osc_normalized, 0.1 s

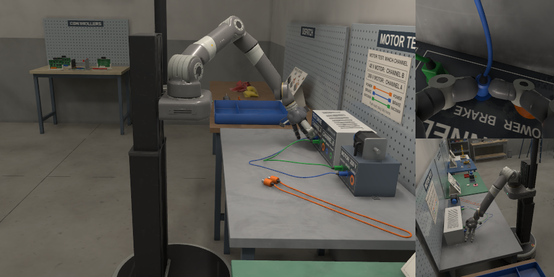R 664 313 50, 57 -15 -81, -6 97 -23, 10, tips 0 -19 158, 30 126 156, 0 14 160, -30 121 161. Base. Camera 208 -1586 625, -3 95 -30, 100 4 1

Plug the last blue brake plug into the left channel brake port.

[0.000, 0.000, 0.000, 0.000, 0.000, 0.000, 1.00, 0.000, -0.056, 0.044, 0.000, 0.000, 0.000, 0.000, 0.100, 0.069, 0.000, -0.013, 0.019, 0.000, 0.000, 0.000]
